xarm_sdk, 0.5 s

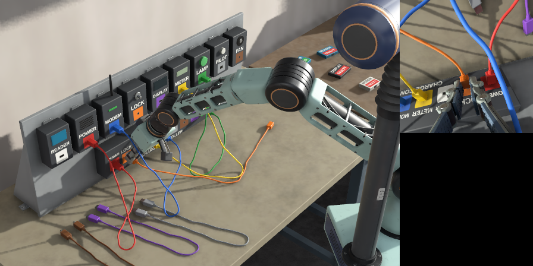R 419 635 95, 44 37 -82, -65 76 0, 15. Base. Camera -1042 616 1209, 81 -10 -58, -12 -99 0
arm.set_servo_cartesian([419.4, 635.4, 95.5, -180.0, 35.1, -139.4])
arm.set_gripper_position(90)
base.move(0.0, 0.0, 0.0)

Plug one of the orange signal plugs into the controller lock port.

arm.set_servo_cartesian([431.8, 646.1, 95.8, -180.1, 35.6, -139.5])
arm.set_gripper_position(0)
